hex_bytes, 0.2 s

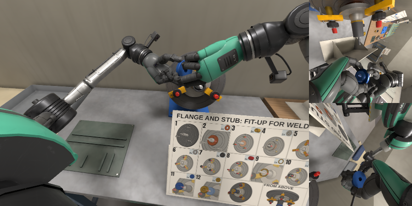R 86 186 343, -52 40 76, -69 32 -65, 47, tips 16 16 124, 24 78 125, 6 79 125, -10 40 62, -21 39 56. L 78 187 354, 55 -38 -74, -50 -86 8, 47, tips 15 -18 124, 24 -79 126, 6 -81 125, -10 -43 56, -22 -42 51. Base. Head 28 40. Camera 538, -1 67 74, 100 2 0

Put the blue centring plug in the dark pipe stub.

800800800800800800A9B80080080080080080080080080080A7FB7EC7FA8017F1800800800800800800AB17FC82B8128077E58068017F3806800800800800800800800800800800800
